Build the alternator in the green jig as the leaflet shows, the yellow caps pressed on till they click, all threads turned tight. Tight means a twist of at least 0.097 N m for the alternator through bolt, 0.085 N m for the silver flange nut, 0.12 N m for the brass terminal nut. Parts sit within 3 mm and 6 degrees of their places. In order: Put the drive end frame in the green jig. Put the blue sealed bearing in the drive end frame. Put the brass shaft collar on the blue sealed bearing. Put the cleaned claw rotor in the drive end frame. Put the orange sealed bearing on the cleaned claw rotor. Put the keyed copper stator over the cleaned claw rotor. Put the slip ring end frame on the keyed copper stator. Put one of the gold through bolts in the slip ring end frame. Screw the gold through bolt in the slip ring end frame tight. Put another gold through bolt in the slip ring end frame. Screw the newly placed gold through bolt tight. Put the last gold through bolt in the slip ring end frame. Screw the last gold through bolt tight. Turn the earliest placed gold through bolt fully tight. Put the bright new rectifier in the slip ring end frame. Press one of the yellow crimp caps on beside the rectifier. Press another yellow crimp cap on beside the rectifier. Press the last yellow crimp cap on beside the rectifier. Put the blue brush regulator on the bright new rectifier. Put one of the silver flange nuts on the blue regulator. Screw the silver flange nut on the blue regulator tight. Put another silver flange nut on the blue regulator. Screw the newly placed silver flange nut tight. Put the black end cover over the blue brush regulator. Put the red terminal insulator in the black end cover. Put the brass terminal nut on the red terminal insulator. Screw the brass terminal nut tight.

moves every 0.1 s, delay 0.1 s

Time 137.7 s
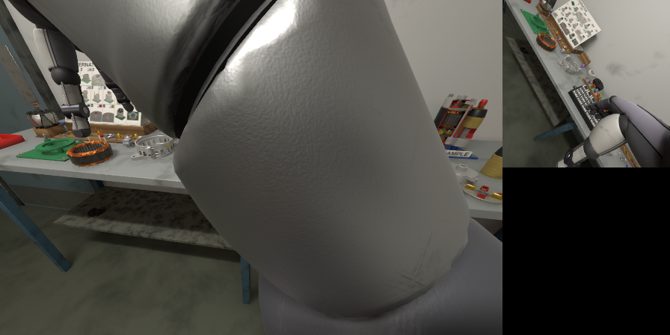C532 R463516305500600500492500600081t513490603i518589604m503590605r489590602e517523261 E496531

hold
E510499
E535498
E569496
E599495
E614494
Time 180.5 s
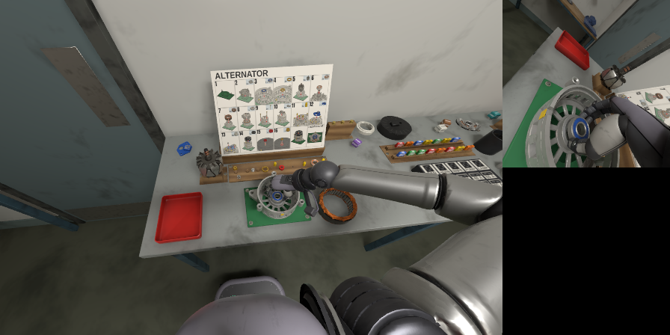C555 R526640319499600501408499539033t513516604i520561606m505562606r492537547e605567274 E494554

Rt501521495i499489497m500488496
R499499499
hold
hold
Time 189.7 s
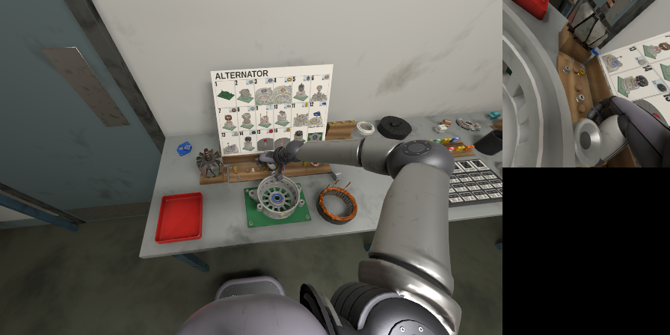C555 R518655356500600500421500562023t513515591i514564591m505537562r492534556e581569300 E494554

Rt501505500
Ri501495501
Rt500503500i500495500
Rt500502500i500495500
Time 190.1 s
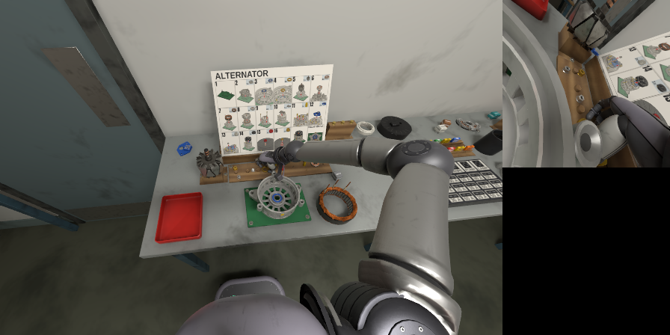C555 R518655356500600500421500562016t514519591i514560592m505537562r492534556e581569300 E494554

Ri500495500
Rt500498500i500499500
Rt500501499i500498499m500500499r500500499
Rt500504498i500497498m500500497r500500497
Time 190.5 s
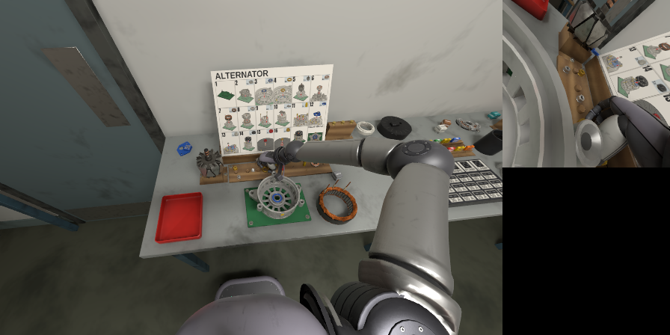C555 R518655356500600500421500562015t514519591i514557591m505537562r492534556e581569300 E494554

hold
Rt501505499i501495499m500500497
Rm500500497r500500498
Rr500500498
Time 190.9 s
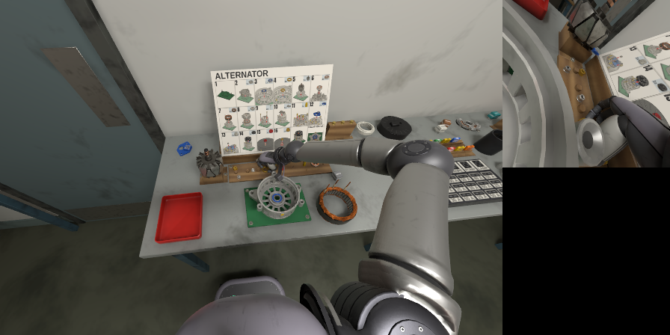C555 R518655356500600500421500562013t514521590i514556591m505537559r492534553e581569300 E494554

Rm500500497r500500498
Rr500500498
R499495499
R499487498t500503499m500500498r500500498e505495496
R500474494500499500500e511488491
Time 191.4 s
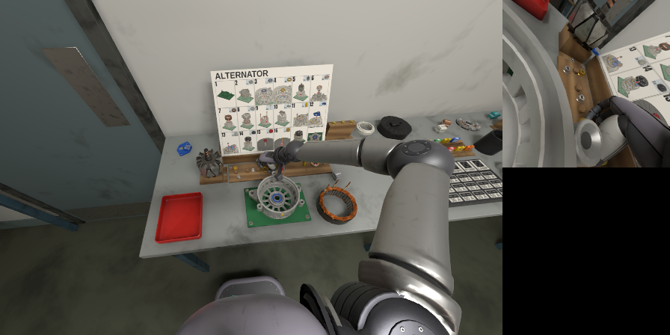C555 R518655356500600500421500562012t514521591i515556591m505537556r492534550e581569300 E494554

R502460487500498500500e518484485
R503449480500496500500m500501498r500501499
R504442476500495500500
R505444470500494500500
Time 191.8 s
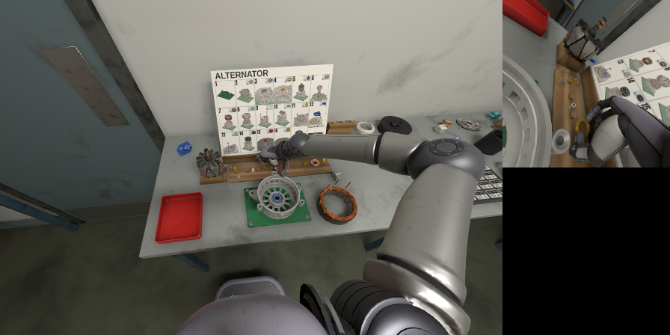C555 R519642352500600500420500560013t514521591i515556591m505537553r492534548e585564296 E494554

R507450462500492500500
R509465452500491500500r500501499
R511483444500489500500
R511504442499488500500e529514465
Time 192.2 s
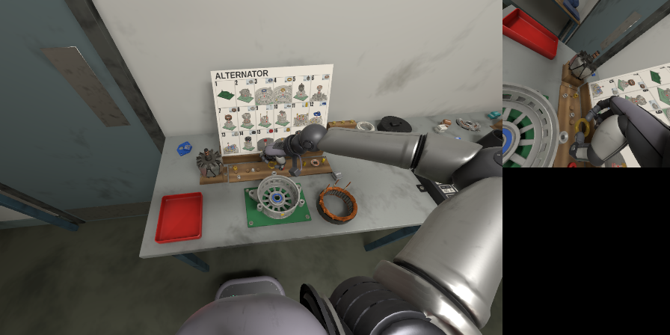C555 R522627340500600501415499553013t514521591i515556591m505538553r492535548e595558286 E494554

R510523446499489500500e524521471
R508534455499491499500e518522479
R505537466500493499500
R503530478500495500500
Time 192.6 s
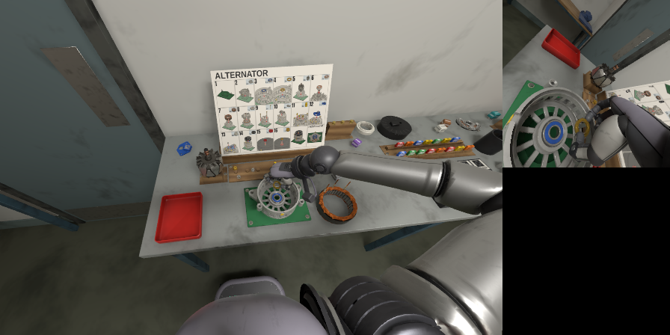C555 R525634324500600500409500542013t514521591i515556591m505538553r492536547e603563276 E494554

R501518488
hold
hold
hold
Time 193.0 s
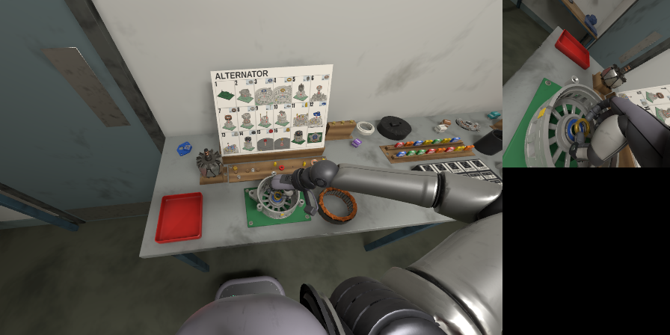C555 R526640320500600501408500539013t514521591i515556591m505538553r492536547e605567274 E494554

hold
R499501500
R499502501
R498504501499500499500
R498505500
R499506500
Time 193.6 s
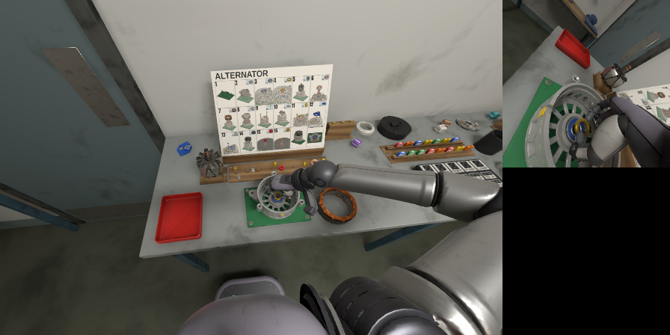C555 R526641320500600500408500539013t514521591i515556591m505538553r492536547e604567275 E494554

R499506500
R500506500
R499506500
hold
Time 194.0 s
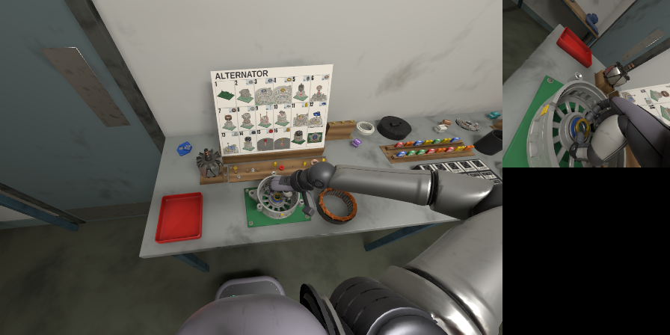C555 R526643320501600500408501539013t514521591i515556591m505538553r492536547e603567276 E494554

R499499500
hold
hold
R499499499
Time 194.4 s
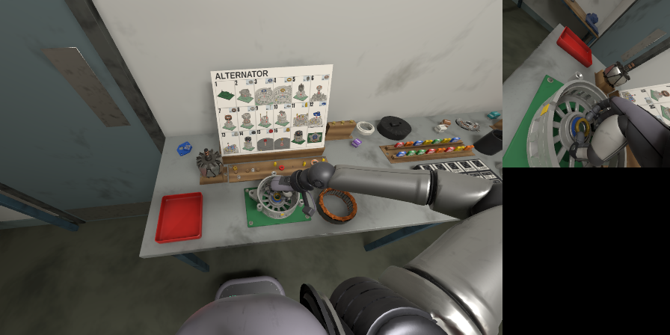C555 R526643320501600500408501539013t514521591i515556591m505538553r492536547e603567276 E494554

hold
hold
Ri500496499
Rt500501499i500499499
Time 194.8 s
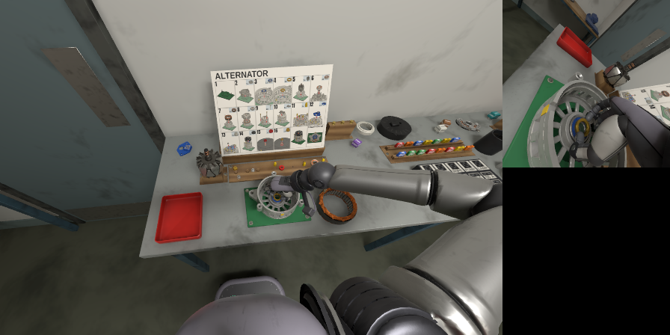C555 R526643320501600500408501539013t514521591i515556591m505538553r492536547e603567276 E494554

Rt500499500i500501500
Rt500498500i500502500
Rt500496500i500503500
Rt500495500i500504500
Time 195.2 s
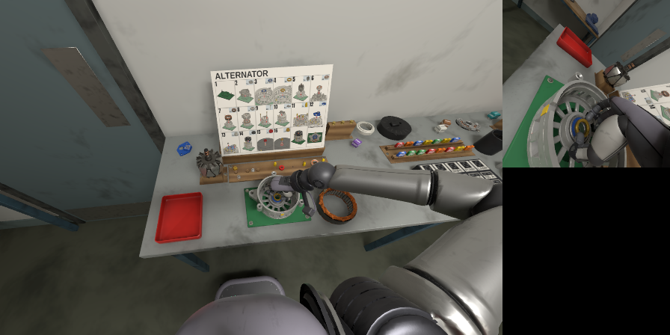C555 R526643320501600500408501539015t514520591i514557591m505538553r492536547e603567276 E494554

Rt499496500i499505500m500499504r500499503
Rm500498506r500498505
R499498500m500498506r500498506
R499487500m500500505r500499505
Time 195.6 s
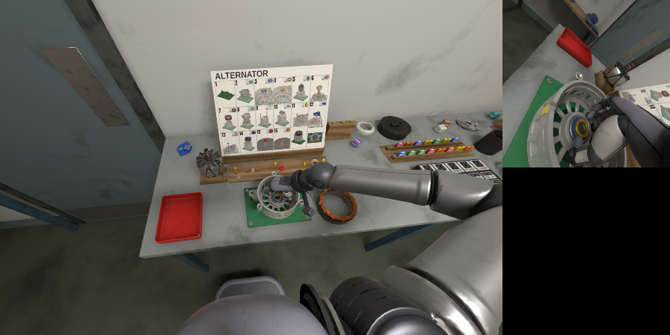C555 R526643320501600500408501539021t514516591i514562591m505536557r492534551e603567276 E494554

R499472500m500501504
R499461499r500500502
R499459499
R499470499m500500501r500500501
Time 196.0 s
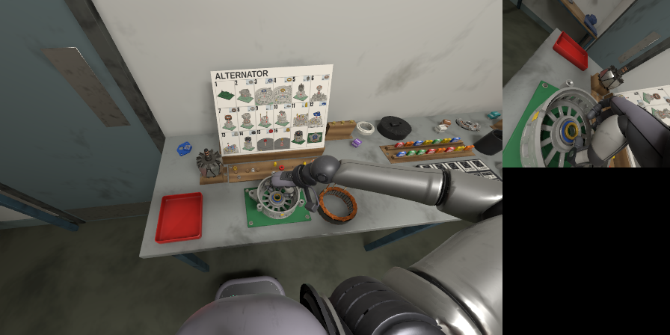C555 R526635320501600500408501539022t513515591i514563591m505537562r492534555e605565274 E494554

R499483500
R499494499500500500500
hold
hold
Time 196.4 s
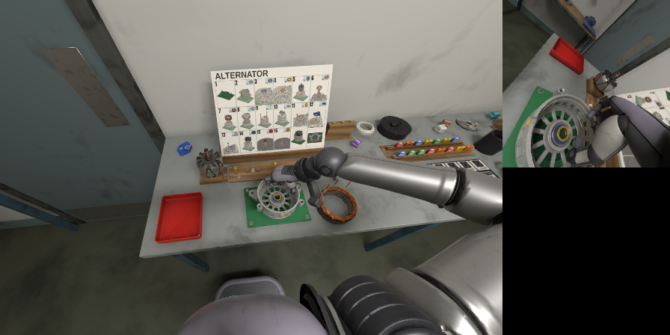C555 R526629320501600500408501539021t513515591i514563591m505536562r492534555e606564271 E494554

R499499500
Ri500502501
Rt500493506i499511504m499503509r500500504
Rt500479511i501528505m498520528r499505520
Rt500466506i503537500m498552533r497536541
Rt499461494i505533495m499564521r496569531
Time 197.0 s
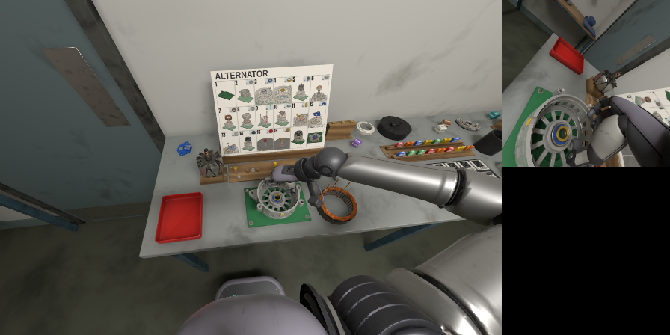C555 R526629320500600500408501539035t514509597i513574596m504539573r492533561e606564271 E494554

Rt499471488i504522493m500557502r497571512
Ri502511495r501547493
Rt500495494r502519491
Rr502507496
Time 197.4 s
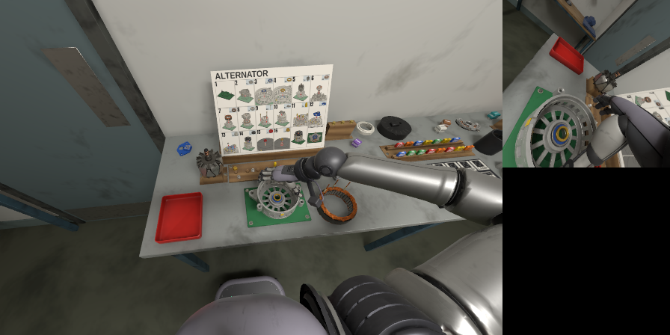C555 R526629320500600500408501539081t513470591i517609591m503607593r488604592e606564271 E494554

R493494503497502502500t500504504i500495504m500495504r500496504
R482482510490505506500m500495504r500495504
R468470518482508510500t500504504i500495504m500495504r500494504
R458461525476511513500t500503502i500496504m500496503r500497502
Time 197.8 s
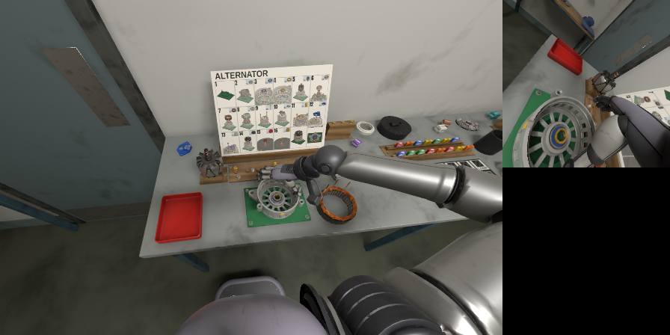C555 R524627321498600497409500541081t513471592i517607593m504606594r489607592e604563273 E494554

R450461528472512516500
R446466530470513519500t500502501r500499501e466500542
R443476530469514522500i500498501
R443487531469515523500t500502501i500497501m500499500
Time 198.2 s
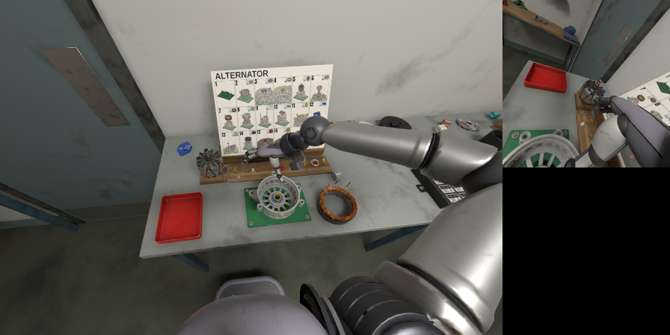C555 R510615328481593470415500552081t513474594i517603596m504603597r490604594e595558286 E494554

R442496531470515524500t500501501i500500499m500501500
R442504530471515525500i500501499
R442510529472515527500m500501500
R443516529473516528500
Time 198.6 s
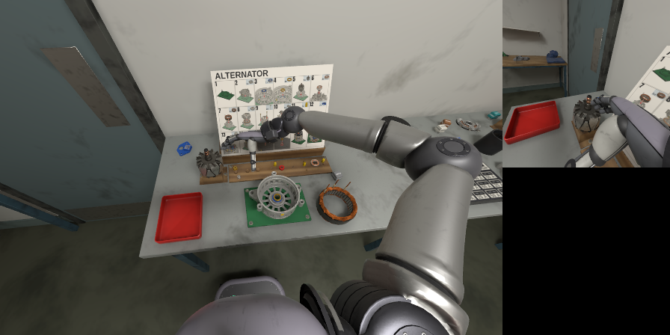C555 R490612337453570446424499565081t513476596i517602596m504603597r490603594e583565298 E494554

R446521527475515527500
R453525523478514524500
R464524517484511519500
R478517509490507511500
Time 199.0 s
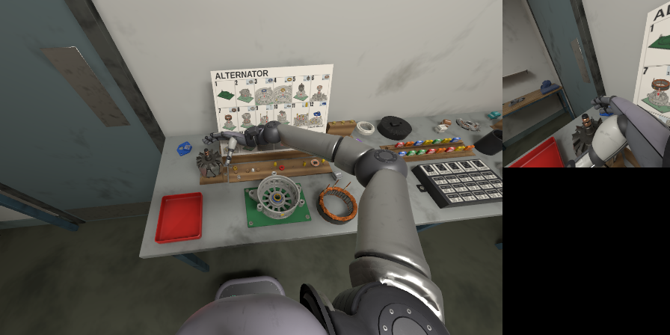C555 R472616346428535440436500577081t513476596i517602596m504603597r490603594e570583305 E494554

hold
hold
R499500499
hold
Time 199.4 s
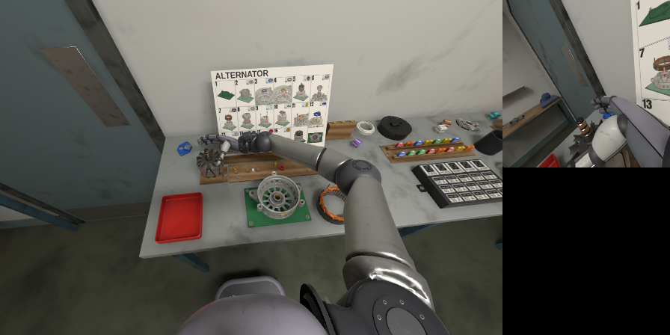C555 R467620349422523442441501580081t513476596i517602596m504603597r490603594e565591305 E494554

R499501499
R499513499501500500500
R500527499
R500534499501500501500
R500532499
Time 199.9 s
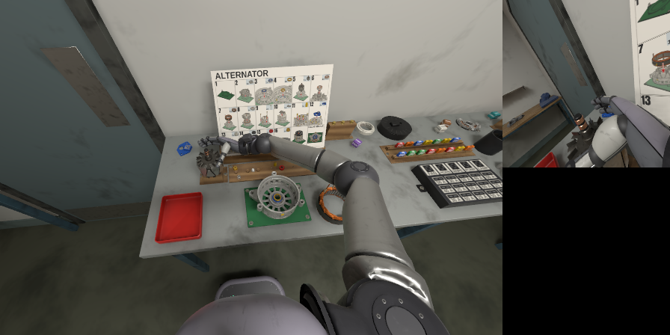C555 R467623349422523442441500580081t513476596i517602596m504603597r490603594e564593305 E494554

R499522499
R499512499
hold
Rt500502501i500497502m500496502r500497502
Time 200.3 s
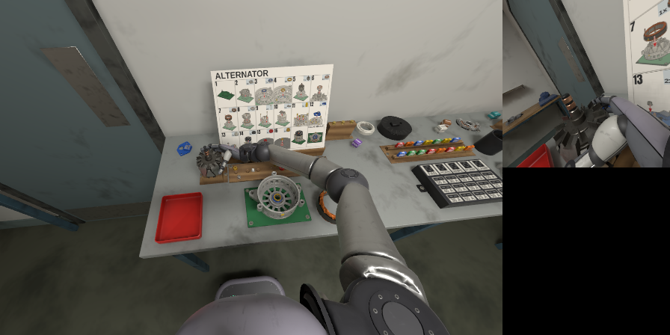C555 R467632349422522442441499580081t513476596i517602596m504603597r490603594e562598304 E494554

Rt500505503i500495503m500494503r500495503
Ri500495503m500494503r500495503
Ri500496503m500495503r500496503
Rt500502501i500496503m500496503r500496503
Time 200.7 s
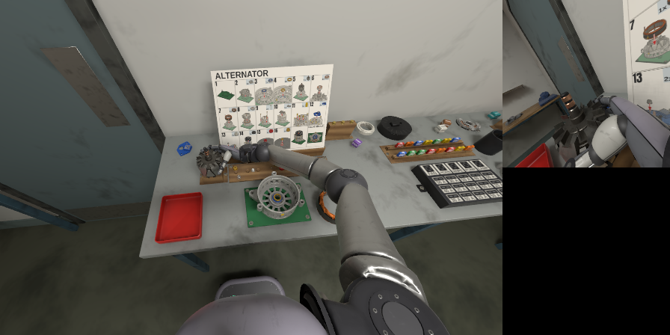C555 R467632349422522442441499580081t513479598i517598598m504598600r490599596e561599304 E494554

Ri500498502m500496503r500496503
Rt500502501i500501499m500496503r500495503
Rt500503502m500495503r500495503
Rt500503502m500495502r500495502
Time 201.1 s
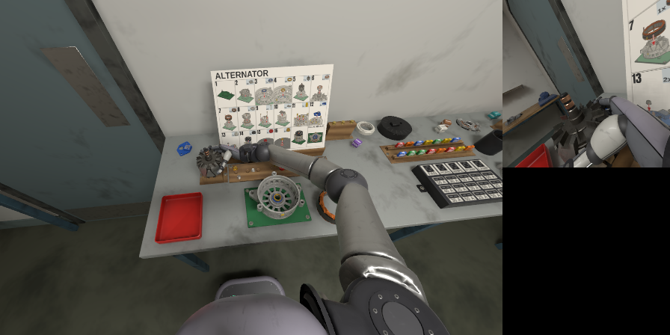C555 R467632349421522442441499581081t513482599i517597600m504593603r490595600e561598304 E494554

Rt500504502m500499500r500499500
Rt500504502
Rt500505502
Rt500504502
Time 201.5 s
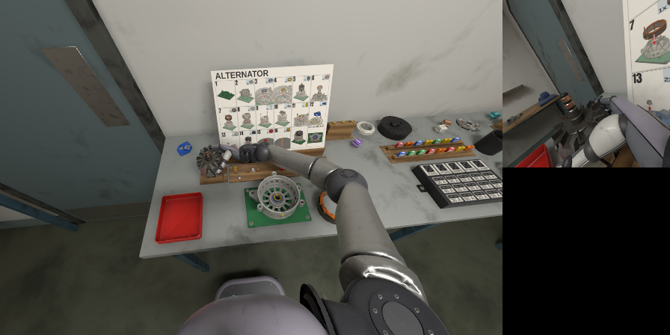C555 R467632349421522442441499580081t513486601i517598599m504593604r490593601e562599304 E494554

Rt500503502r499500500
Rt500507502i500496502m500496501r500499500
Rt501535503i500482506m500488502r500495501
Rt503559493i499468506m500479501r501491502
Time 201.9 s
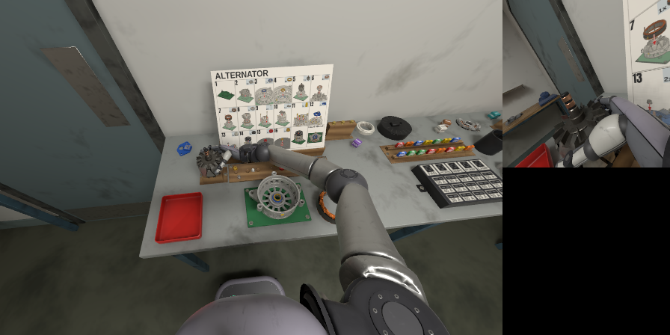C555 R467632349422522442441499580081t512490603i517597599m504593604r489594600e561599304 E494554

Rt505566484i499464503m500474500r501489503
hold
Ri500468503r500489503
Rr500489503
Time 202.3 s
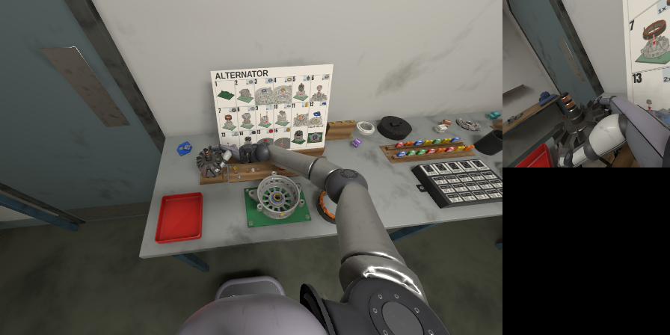C555 R467632349422522442440499580081t513495604i517591601m503591604r490592601e561599304 E494554

Rt504564484i500469503
hold
hold
R498499500
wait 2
R498492500i500469503r501488503
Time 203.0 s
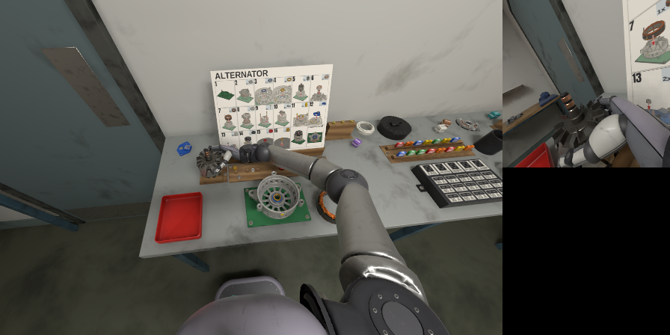C555 R467632349421522442441499580081t513494604i517592601m503591604r489592601e561599304 E494554

R498484500
R498471500
R498457500m501473500r501486503e511479503
R499443498t507564483i501466504m502476501r501489503e514472503
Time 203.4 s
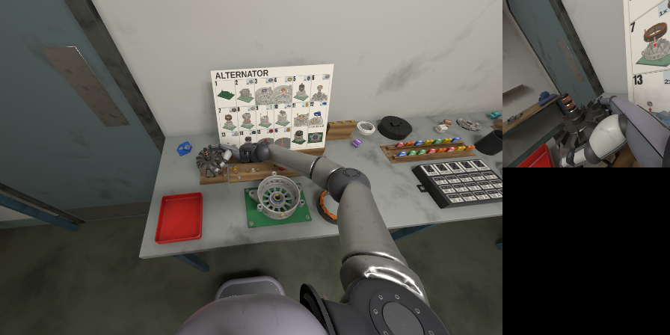C555 R467630348422523442441500580081t509495604i516593600m502593604r489593601e563597303 E494554

R503435497
R514440491501501500500
R527453484501503500500
R542471476501505500500
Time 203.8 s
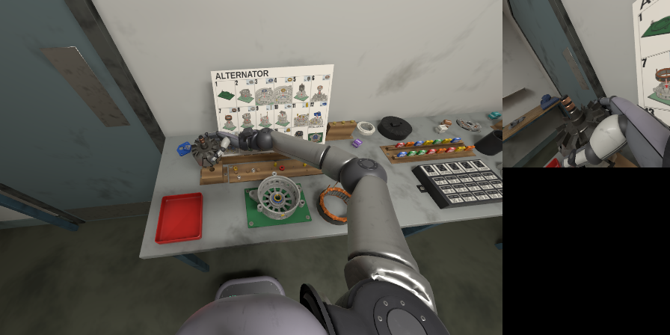C555 R468613348421522442441500581081t507496604i516593600m502593604r488594600e568588304 E494554

R551483471501506500500
R556491468500507500500t511563483i500465503m501474501r501487503
R556495468500507500500
R556497467500506501500
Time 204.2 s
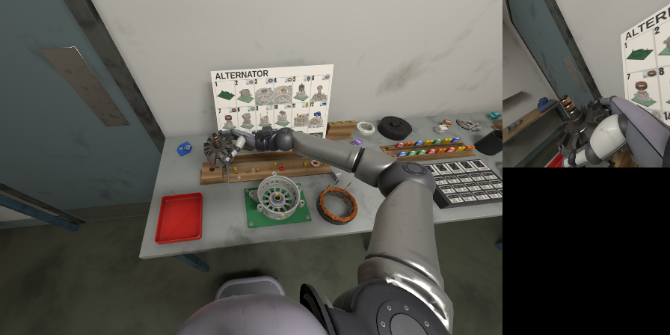C555 R482607341418523448446500584081t507496604i516593600m502593604r488595600e585582296 E494554

R556497467501506501500
R556497467501506500500
R556497467501506500500
R556498467500506500500
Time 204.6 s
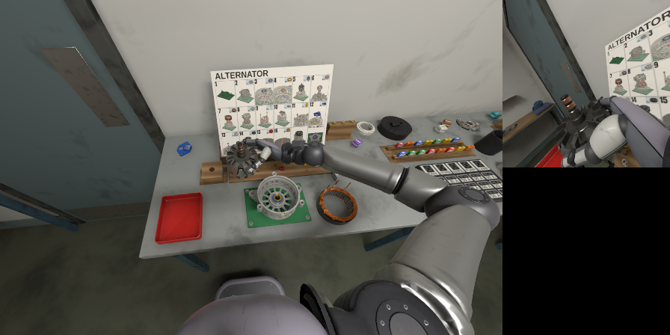C555 R500607331414522454453500588081t508496604i515593600m501593604r488594600e601581280 E494554

R555498468500506500500
R552502470500506500500
R546507473501505500500
R531517481
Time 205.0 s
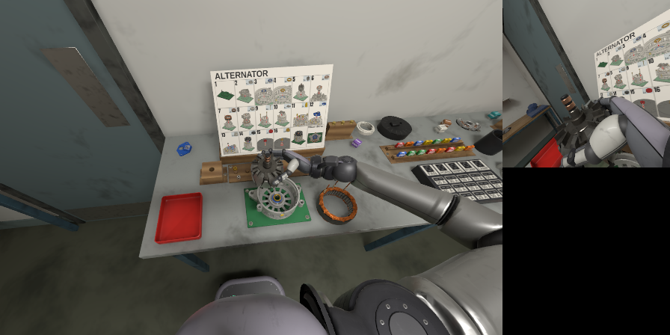C555 R518607322411522461460500592081t509496604i515593600m500593604r488594600e610578261 E494554

R516524489
R505521495500500500500
R500512498
hold
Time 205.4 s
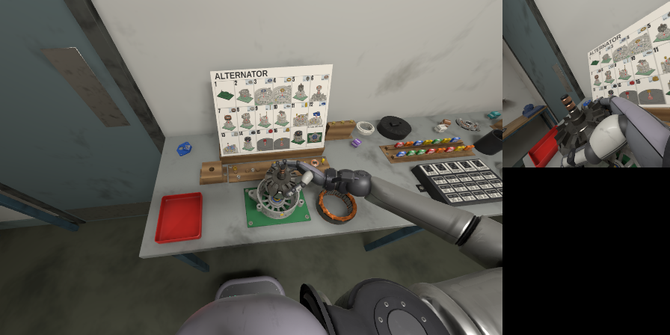C555 R526614318409523464463499593081t509496604i514593600m500593604r488594600e612578255 E494554

hold
hold
hold
R499497499
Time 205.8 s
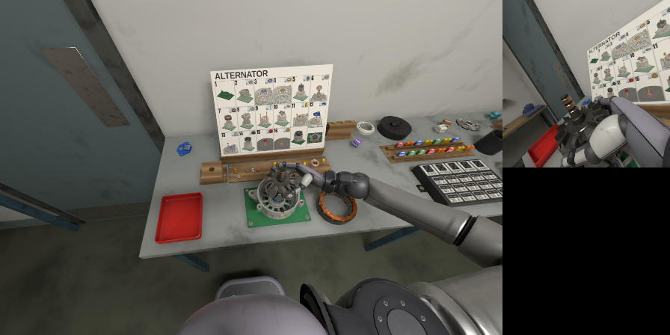C555 R526615318410522464463500593081t509496604i514593600m500593604r488594600e612578255 E494554

hold
hold
R499496498
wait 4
R500498499500500501500
R500499499499500503500
R500500499499500504500
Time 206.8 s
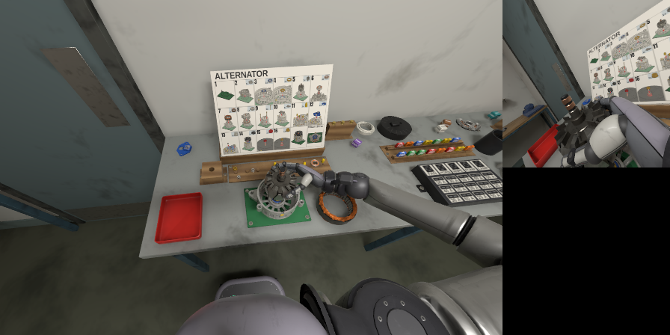C555 R526615318409522464463500593081t509496604i514593600m500593604r488594600e612578255 E494554

R500500499499500505500
R500501499
R500503498
R499504498
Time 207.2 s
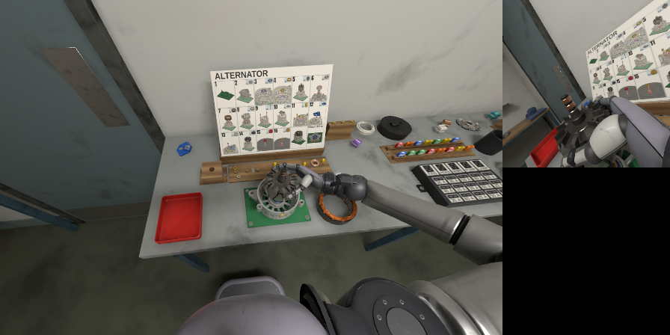C555 R526616318408517463463499593081t509496604i514593600m500593604r488594600e611579256 E494554

R499504498
R499504499
R499504499
R499504499t508563483i502464504m504475501r501488503
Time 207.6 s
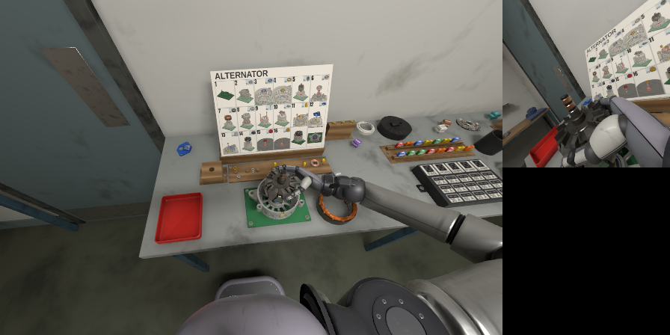C555 R526619318408517463463499593081t509496604i514593600m500593604r488594600e611579257 E494554

R499504498
R499504498
R499504498
R499504498
